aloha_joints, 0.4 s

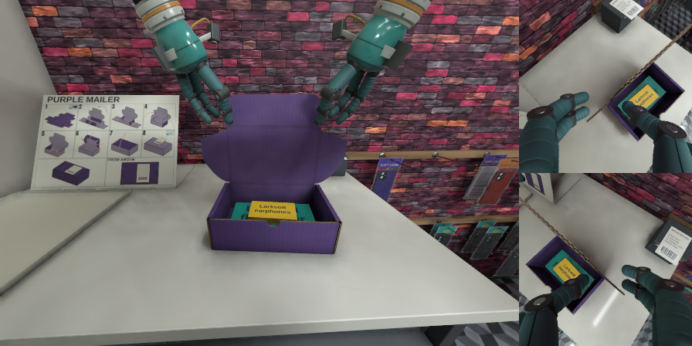R joints 84 55 -55 95 -97 75 -79, 568 -110 223, 35 32 -88, 71 -70 2, 46, tips 0 -32 145, 12 31 146, -12 31 147. L joints 91 60 -67 97 -92 67 -75, 564 115 223, 36 -32 -88, -69 -73 -2, 46, tips 0 32 145, 12 -31 147, -12 -31 146. Torso joints 480. Base. Camera 200 6 250, 92 6 -39, 7 -100 0
[1.581, 1.044, -1.164, 1.695, -1.609, 1.168, -1.311, 0.36, 0.000, 0.032, 0.145, 0.012, -0.031, 0.147, -0.012, -0.031, 0.146, 1.458, 0.965, -0.961, 1.657, -1.693, 1.300, -1.377, 0.36, 0.000, -0.032, 0.145, 0.012, 0.031, 0.146, -0.012, 0.031, 0.147, 0.480, 0.000, 0.000, 0.000]

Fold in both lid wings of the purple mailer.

[1.509, 1.015, -1.196, 1.702, -1.692, 1.095, -1.270, 0.36, 0.000, 0.032, 0.145, 0.012, -0.031, 0.146, -0.012, -0.031, 0.147, 1.380, 0.950, -0.991, 1.669, -1.757, 1.224, -1.364, 0.37, 0.000, -0.032, 0.145, 0.012, 0.031, 0.146, -0.012, 0.031, 0.146, 0.480, 0.000, 0.000, 0.000]
